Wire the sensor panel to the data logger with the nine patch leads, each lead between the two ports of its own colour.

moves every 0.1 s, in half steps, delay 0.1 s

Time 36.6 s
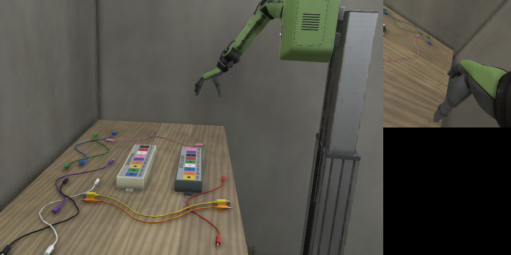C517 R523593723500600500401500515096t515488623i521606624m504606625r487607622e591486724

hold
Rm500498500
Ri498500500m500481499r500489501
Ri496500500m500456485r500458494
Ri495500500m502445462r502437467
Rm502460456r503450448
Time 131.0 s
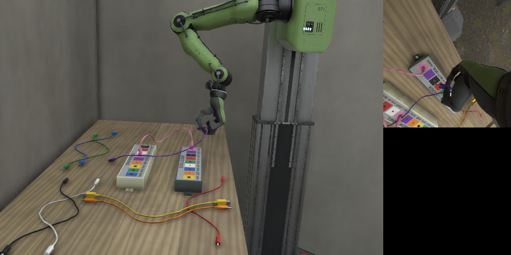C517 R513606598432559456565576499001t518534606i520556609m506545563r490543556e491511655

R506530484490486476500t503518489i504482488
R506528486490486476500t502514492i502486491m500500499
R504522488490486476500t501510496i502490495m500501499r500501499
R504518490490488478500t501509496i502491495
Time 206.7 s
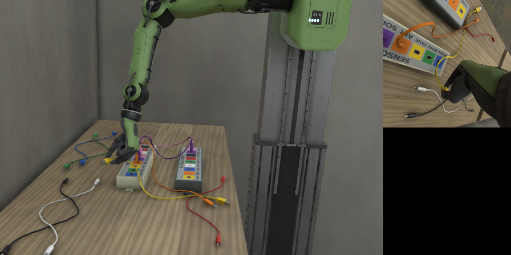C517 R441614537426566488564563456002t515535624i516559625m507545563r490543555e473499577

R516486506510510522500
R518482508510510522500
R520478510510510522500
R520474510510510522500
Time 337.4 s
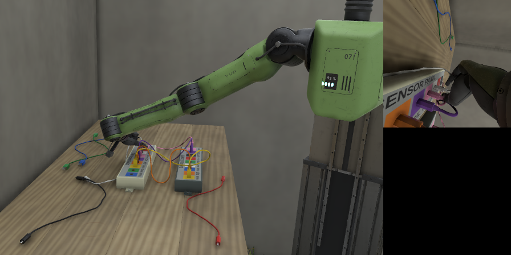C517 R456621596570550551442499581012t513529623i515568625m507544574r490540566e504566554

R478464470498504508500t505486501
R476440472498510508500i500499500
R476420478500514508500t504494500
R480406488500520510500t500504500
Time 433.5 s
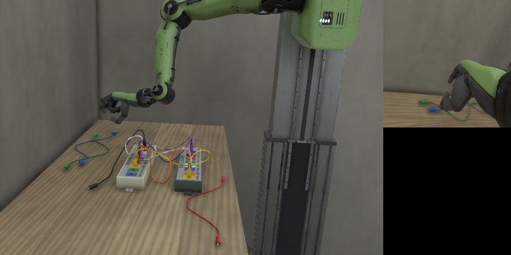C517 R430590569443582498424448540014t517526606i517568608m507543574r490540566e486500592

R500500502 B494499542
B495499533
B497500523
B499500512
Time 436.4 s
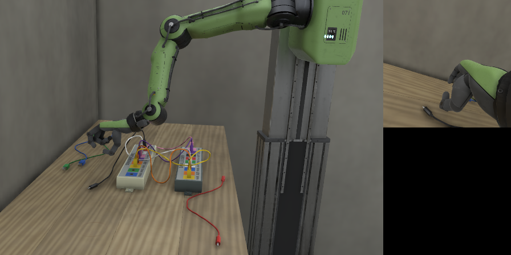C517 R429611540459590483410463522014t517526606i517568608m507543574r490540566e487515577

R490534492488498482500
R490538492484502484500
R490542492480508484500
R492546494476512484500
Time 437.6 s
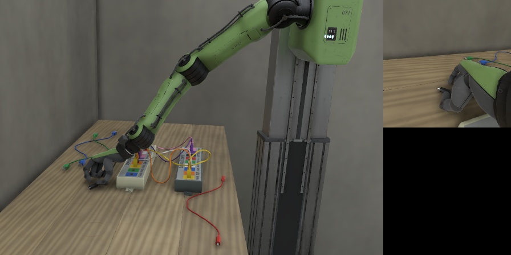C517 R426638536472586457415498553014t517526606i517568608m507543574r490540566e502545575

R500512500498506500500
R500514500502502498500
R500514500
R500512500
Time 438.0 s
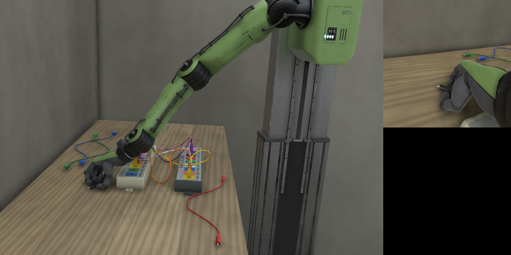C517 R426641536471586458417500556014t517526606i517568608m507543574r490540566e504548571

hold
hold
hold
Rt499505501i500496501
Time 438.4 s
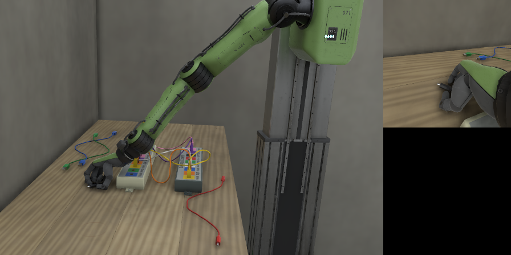C517 R426641536472586458417500556014t518526606i518567607m507543574r490540566e505550569

hold
Ri500495500
Ri500495500
Rt499502500i500495500
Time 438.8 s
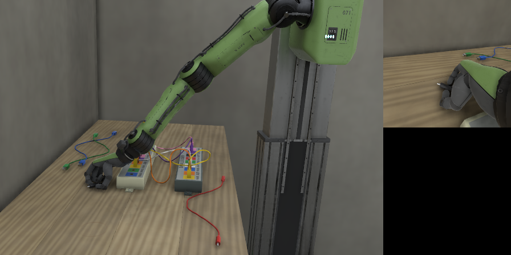C517 R426641536472586458417500556008t518530606i518563608m507543574r490540566e505549569

Ri500496500
Rt499503500i500496500
Rt499503500i501496500
Rt499504500i501496501
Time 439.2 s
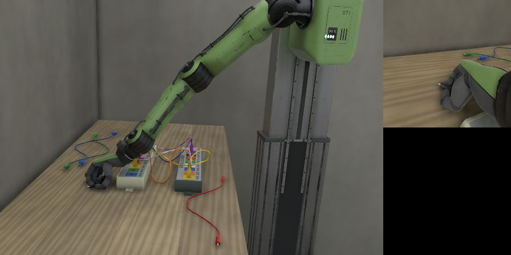C517 R426641536472586458417500556004t519532606i518559607m507543574r490540566e505550569

Rt499501500i500499500r500500499
Rt499505498i500496498m500500498r500500497
R500506500t500508496i501493496m500500497
Rm500500497r500500497
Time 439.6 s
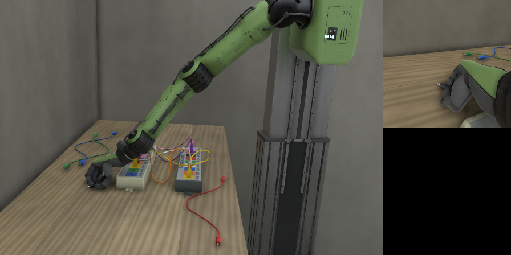C517 R426641536472586458417500556002t519533606i519557607m507543573r490540564e505550569

Rm500500497r500500497
Rm500500497
Rm500500497r500500497
hold
R500500502500498500500t500512495i502489495m500500497r500501497
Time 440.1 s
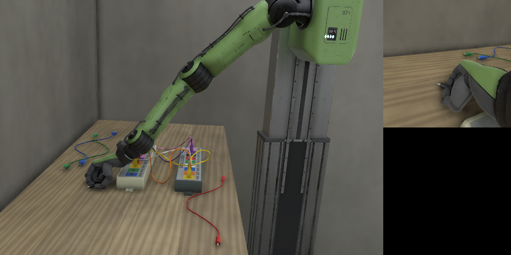C517 R426641536472586458417500556001t519534605i519557607m507543568r490540560e505550569

R498496502502494500500t501518491i503484491m500500497
R496486502504490502500t501518490i503483490m500500497r500501498
R496478502506486502500t501514492i501486492m500501497r500501498
R496468504508480502500t501510495i502490495r500501498
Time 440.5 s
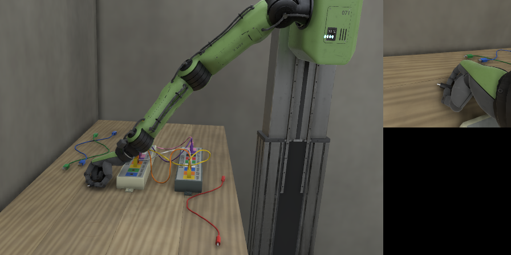C517 R425640537473587459414498551000t518535606i519557607m507543565r490542557e504548571

R494458504510474502500t501508496i501491496
R492452504516468502500m500501499r500501499
R492448506520462502500
R492444506524458502500
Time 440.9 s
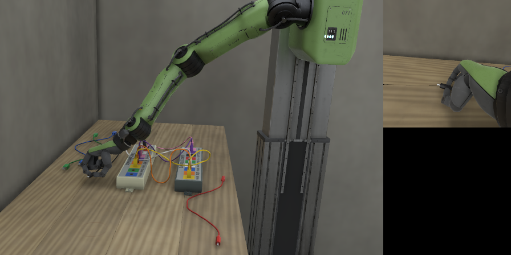C517 R424631538480591463405492531001t518535606i518557608m507545563r490543556e498538578

R494446504526458502500
R494452502526458498500
R494458502526458494500
R494466502522462490500
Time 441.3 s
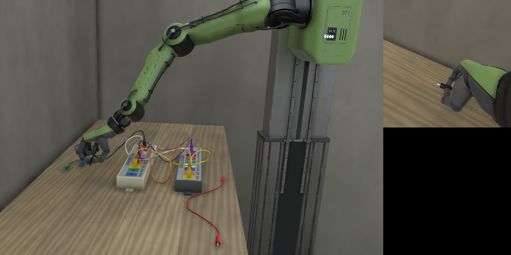C517 R423620539491597476401490498001t518535606i518557608m507545562r490543555e490521579

R496472500516466486500
R496476500512470482500
R498476502508474480500
R500476504504476480500
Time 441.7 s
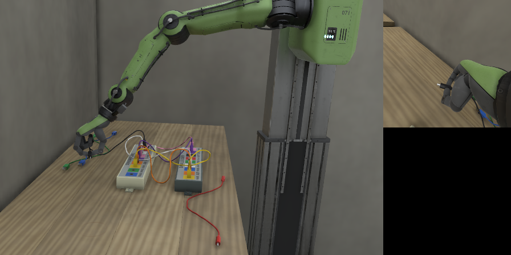C517 R423614540507599487404503472001t518535606i518557608m507545562r490543555e486511574

R502476506502476480500
R504474508502472482500
R508472508504470484500
R514470510504466484500
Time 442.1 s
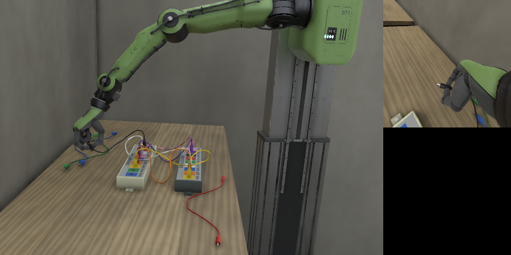C517 R424609541523597492413517454001t518535606i518557608m507545562r490543555e485510572

R518470514504458486500
R522474518502454490500
R528480520502452492500
R532486520500452492500
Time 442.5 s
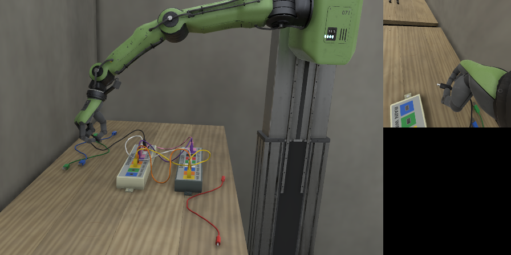C517 R428603545532595504433525430001t518535606i518557608m507545562r490543555e485509572

R534488520500452494500
R536494520498452496500
R536496520494452496500
R538498520492452496500
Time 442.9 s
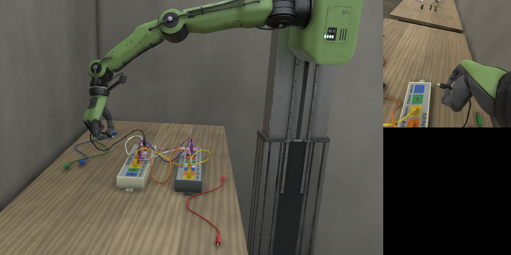C517 R435601550532594515464526411001t518535606i518557608m507545562r490543555e485510573

R540500522490452496500
R542500522488452496500
R542500522486452496500
R542498522484454496500
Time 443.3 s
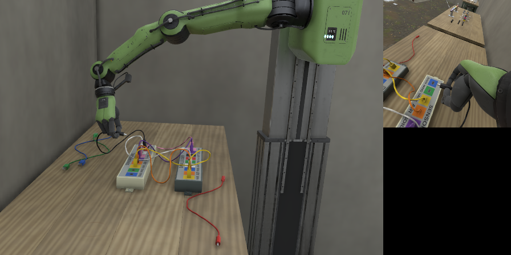C517 R444601554528594518499519402001t518535606i518557608m507545562r490543555e486511575

R544498522482456496500
R544498524478456496500
R546498524476458496500
R546498524474460496500
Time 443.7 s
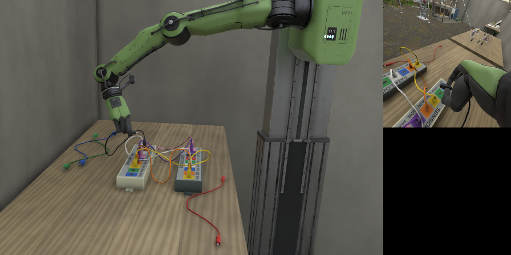C517 R453601559525596512532503405001t518535606i518557608m507545562r490543555e487512578

R546498526470460496500
R546496528468462496500
R546496530466466496500
R546496532464468498500
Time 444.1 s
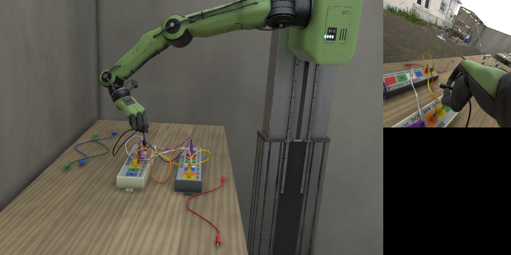C517 R463600564526597497558482421001t518535606i518557608m507545562r490543555e488514583

R548496532462470498500
R548496534460472500500
R548498536456476502500
R546500538456480504500t501511495i502489494
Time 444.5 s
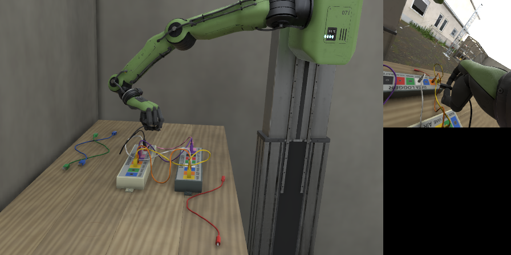C517 R473600570528592474573462444001t518535606i518557608m507545562r490543555e491517589

R546500540454484506500t501510495i502490494
R546502544454490508500t501509496i502491495
R546504544454494510500
R546508544454500514500
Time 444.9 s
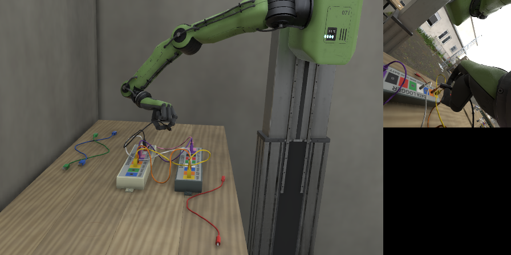C517 R483600578527580447580451467001t518535606i519557608m507545562r490543555e496522598

R546514544454504516500
R542522538464508518500
R532532528476510518500
R520536516488512514500
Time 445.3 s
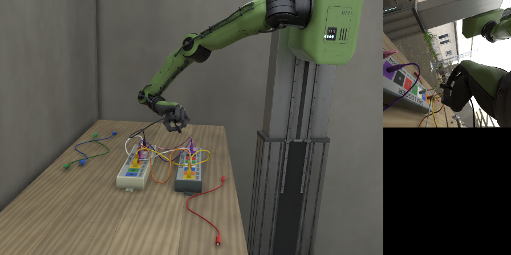C517 R492603586515563424586454478001t518535606i519557608m507545562r490543555e505529607

R510536508498512510500
R504526502502508506500
R500512500
hold
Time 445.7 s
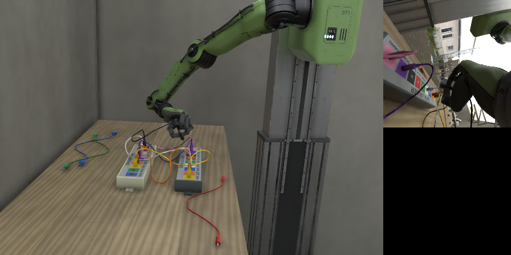C517 R494609587505562422587459473001t518535606i519557608m507545562r490543555e510535609

hold
hold
hold
hold
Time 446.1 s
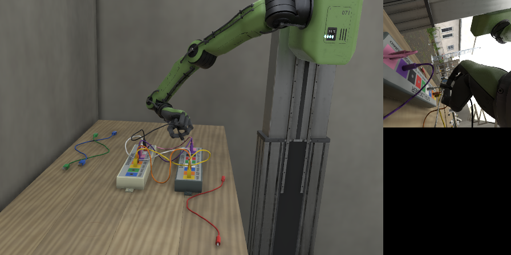C517 R494609588505562422587459472001t518535606i519557608m507545562r490543555e510535609

R516510510490498516500
R530522518480496532500
R534524520480498538500
R532524516482498534500
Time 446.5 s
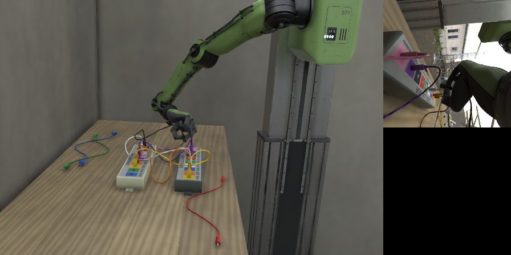C517 R497612590497555417593471477001t518535606i519557608m507545562r490543555e512535612

R526524514488498530500
R522524512492500528500
R518522508494500522500
R514520506496502518500
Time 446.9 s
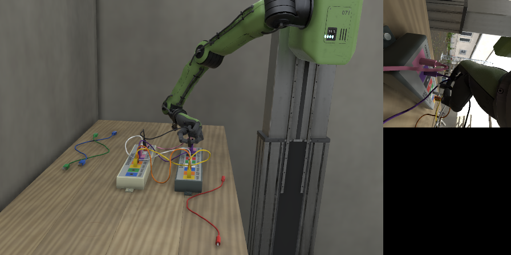C517 R503617592486545412597490479001t518535606i519557608m507545562r490543555e517535617

R510520504498502512500
R508518502502502508500
R504510500502502504500
R500504500
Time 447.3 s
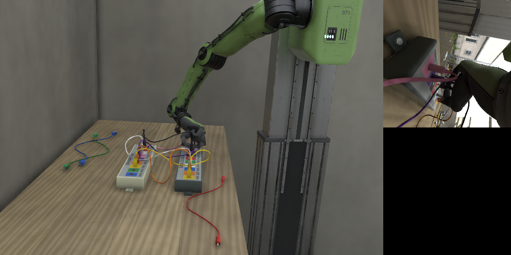C517 R504621593480544412597499478001t518535606i519557608m507545562r490543555e520537618

hold
hold
hold
hold
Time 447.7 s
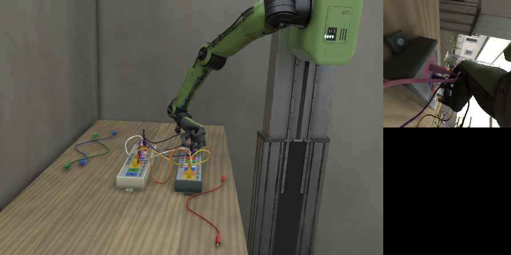C517 R504621593480544412597499477001t518535606i519557608m507545562r490543555e520537618

R498502500496502500500
R498506502494506500500
R500510502496506500500t501510495i502490494
R502510500498506500500t501512494i502488493
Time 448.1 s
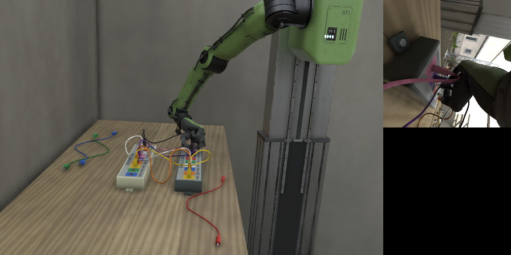C517 R504622593478542412597498475001t518535606i519557608m507545562r490543555e522540617

R500510500t502514493i502486492
R500508498498504500500t502516492i501485491
R500506498t503517490i502483489
Rt504519489i504482488
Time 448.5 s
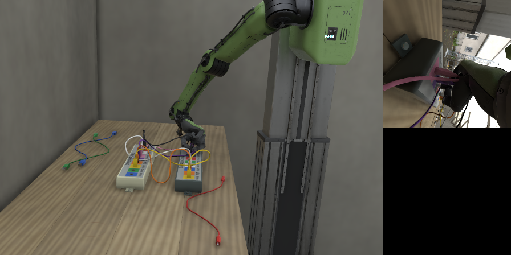C517 R504623593476542413596498472001t516535606i519557608m507546563r490543555e523543615

hold
R500504498
R500502498
R500494498496498500500
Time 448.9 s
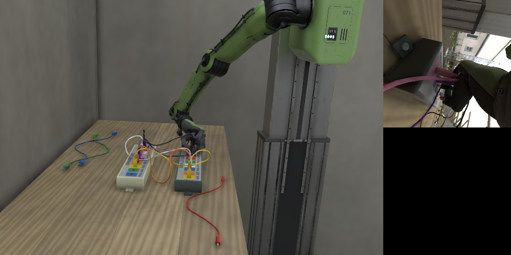C517 R504623594476542413596498472001t516535605i519557608m507546563r490543555e523543615

R500486498496494500500
R500488498
hold
Rt503517491i503484490
